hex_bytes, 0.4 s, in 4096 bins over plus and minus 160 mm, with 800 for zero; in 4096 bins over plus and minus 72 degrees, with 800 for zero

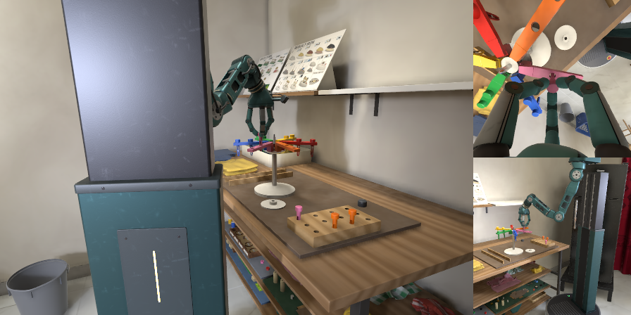R 86 128 1004, 0 100 1, -84 1 -55, 15, tips 0 -14 152, 14 8 151, -14 8 151. Base. Camera 401, -1 21 98, 100 3 0

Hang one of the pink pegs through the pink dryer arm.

8047FA9D38307F6800FF9800800800800800800800800800800800800
